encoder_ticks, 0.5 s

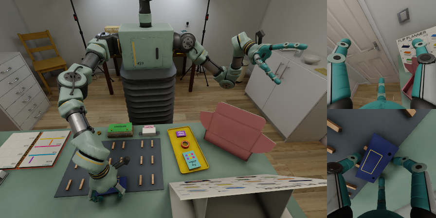R joints 86 15 -110 45 128 -85 50, 652 -182 19, 0 0 -100, 100 5 0, 77, tips 0 -60 146, 34 20 147, -34 20 147. L joints 12 48 43 141 76 -97 143, 438 488 394, 98 17 -7, 17 -98 7, 142, tips 0 82 147, 71 -41 147, -71 -41 147. Torso joints 353. Base. Camera 914 -15 627, -76 10 -64, 12 99 1
3025,2219,793,2554,3499,1076,2616,77,0,-60,146,34,20,147,-34,20,147,2186,2597,2542,3651,2915,943,3680,142,0,82,147,71,-41,147,-71,-41,147,353,0,0,2048

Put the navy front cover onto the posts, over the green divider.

3023,2220,793,2556,3495,1080,2616,77,0,-60,146,34,20,147,-34,20,147,2185,2597,2542,3651,2914,943,3680,142,0,82,147,71,-41,147,-71,-41,147,353,0,0,2048
